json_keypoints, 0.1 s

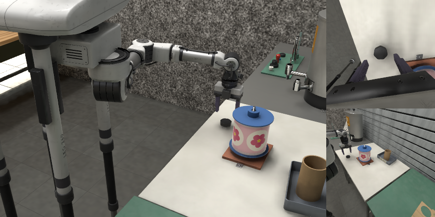R 558 431 77, 0 -1 -100, 99 -11 0, 72. Base. Camera 755 -974 867, -28 82 -49, 94 33 0
{"arm": {"points": [557.6, 431.3, 196.8, 511.7, 435.8, 76.8, 603.5, 425.4, 76.9]}, "base": [0.0, 0.0, 0.000]}

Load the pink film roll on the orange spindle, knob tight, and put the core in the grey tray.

{"arm": {"points": [558.5, 431.6, 187.8, 512.7, 436.1, 67.8, 604.4, 425.7, 67.9]}, "base": [-0.1, -0.1, 0.000]}
